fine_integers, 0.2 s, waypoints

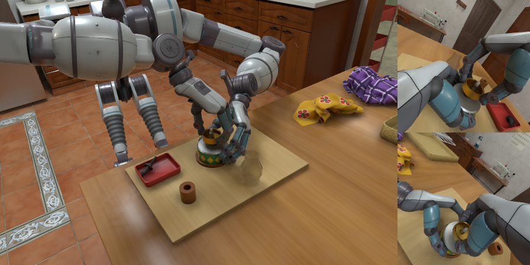R 661 141 918, -1 0 -100, 85 53 -1, 46, tips 22 24 153, 34 91 155, 9 91 154. L 658 149 866, 17 -87 -47, -98 -19 -1, 84, tips 22 -7 153, 30 -111 155, 6 -111 154. Base. Camera 1278 -120 1388, -77 28 -57, 38 92 -7
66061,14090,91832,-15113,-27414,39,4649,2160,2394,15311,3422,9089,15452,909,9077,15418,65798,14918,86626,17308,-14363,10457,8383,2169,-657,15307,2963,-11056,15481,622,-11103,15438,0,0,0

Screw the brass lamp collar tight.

66057,14080,91732,-18902,-24975,147,3165,2261,4125,15031,3272,8154,15265,874,8289,15208,65773,14950,86606,17275,-14380,10470,6905,1999,-2458,15225,2923,-9989,15492,693,-10298,15359,-1,-13,1
